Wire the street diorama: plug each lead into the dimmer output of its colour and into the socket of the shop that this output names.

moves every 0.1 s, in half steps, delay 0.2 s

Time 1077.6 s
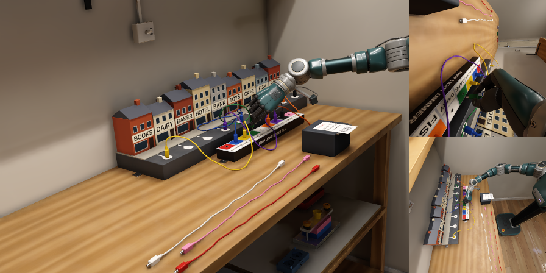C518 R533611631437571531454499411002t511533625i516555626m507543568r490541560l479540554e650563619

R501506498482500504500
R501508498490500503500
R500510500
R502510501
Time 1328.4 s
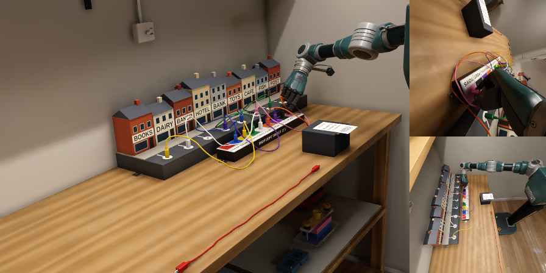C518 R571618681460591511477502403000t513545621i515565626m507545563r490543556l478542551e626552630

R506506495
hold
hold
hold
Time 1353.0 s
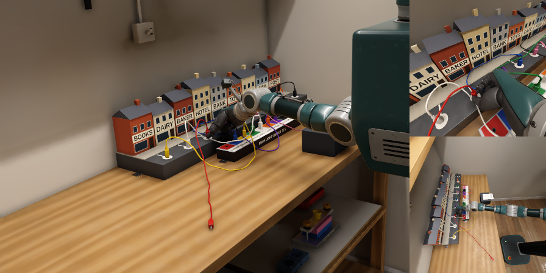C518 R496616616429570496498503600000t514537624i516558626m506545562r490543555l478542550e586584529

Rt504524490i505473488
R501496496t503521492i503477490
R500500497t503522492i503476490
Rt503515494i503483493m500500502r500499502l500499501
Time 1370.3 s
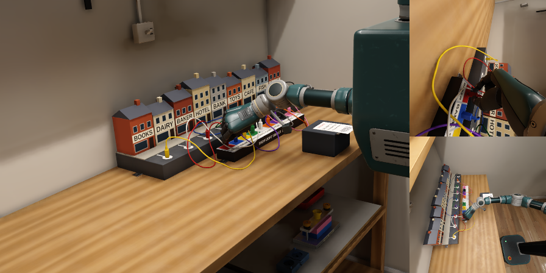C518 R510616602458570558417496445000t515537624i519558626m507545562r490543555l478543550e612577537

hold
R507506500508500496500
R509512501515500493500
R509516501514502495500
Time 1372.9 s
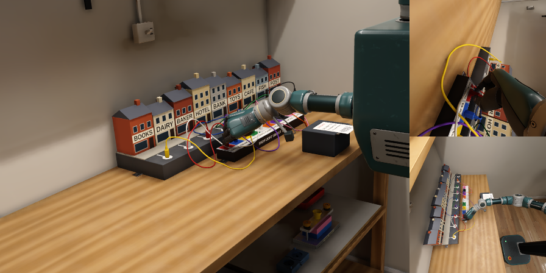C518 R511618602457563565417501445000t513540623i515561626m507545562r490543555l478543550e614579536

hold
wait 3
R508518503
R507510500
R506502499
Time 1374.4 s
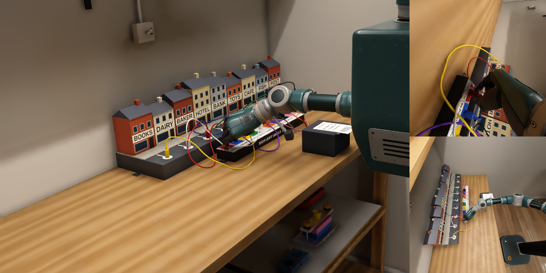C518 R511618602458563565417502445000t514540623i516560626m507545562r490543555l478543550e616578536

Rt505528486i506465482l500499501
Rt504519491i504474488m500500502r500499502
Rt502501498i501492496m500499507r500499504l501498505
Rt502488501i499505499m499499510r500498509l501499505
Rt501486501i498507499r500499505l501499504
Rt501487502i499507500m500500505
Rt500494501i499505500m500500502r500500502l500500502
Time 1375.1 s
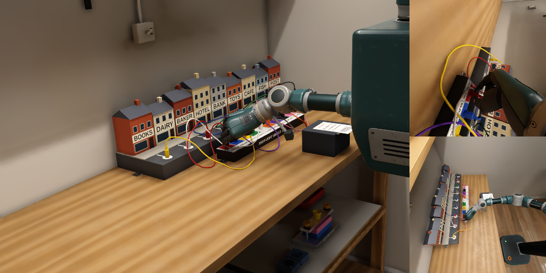C518 R511617602458563566417502445004t515534623i516563625m506543571r490541562l478540555e616578536

Rt500499500i500501500l500500502
R501496496m500500501
R510482483r500500502l500500501
R520466465
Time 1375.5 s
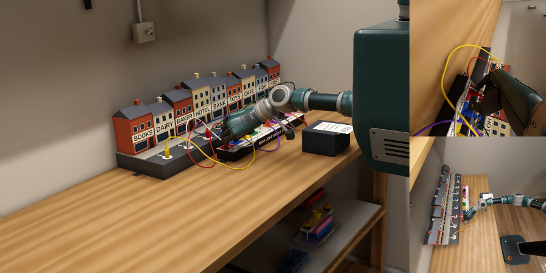C518 R512617602459563566416502445016t515525624i515568625m506544574r490541564l478540558e616578536

R527442456r500499501
R528426451l501499501e559458511
R532414446
R535412441
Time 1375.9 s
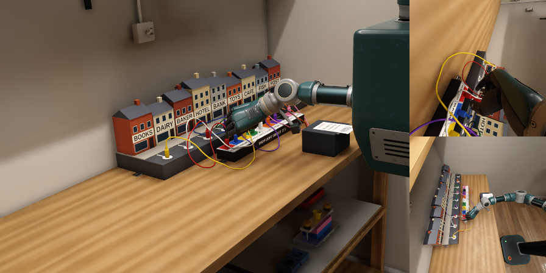C518 R516609596459563566416502445015t515526624i515568625m506543574r490540566l478540558e624575537

R539416439
R537424443
R528440454
R520458465
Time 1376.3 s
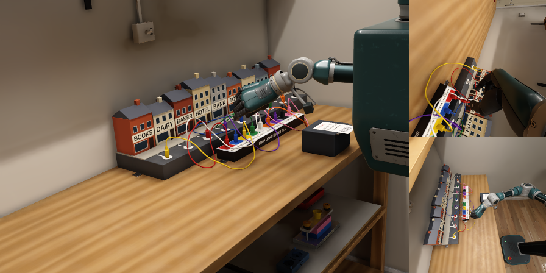C518 R523591585459562566416502445015t515526624i515568625m506543574r490540566l479539559e637564538

R510480480
hold
hold
hold
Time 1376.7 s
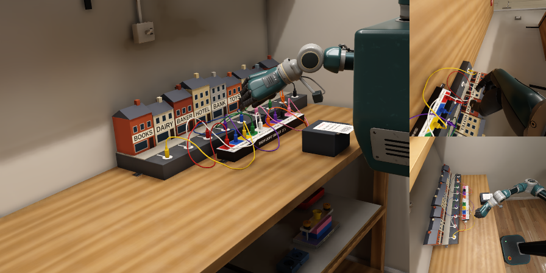C518 R527584579459563566416502445015t515526624i515568625m506543574r490540566l479539559e643557538

hold
hold
hold
hold
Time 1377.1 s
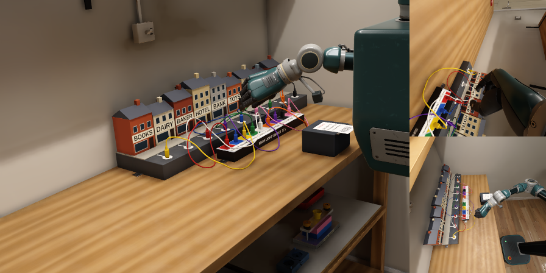C518 R527584579458563566416502445015t515526624i515568625m506543574r490540566l479539559e643557538

hold
hold
hold
hold
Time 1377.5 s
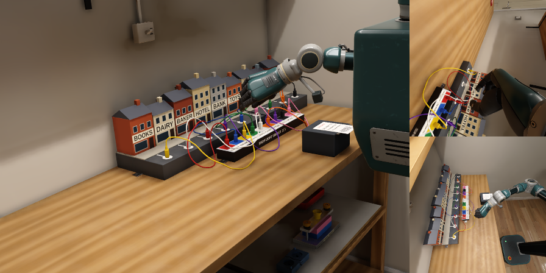C518 R527584579458563566416502445015t515526624i515568625m506543574r490540566l479539559e643557538

done
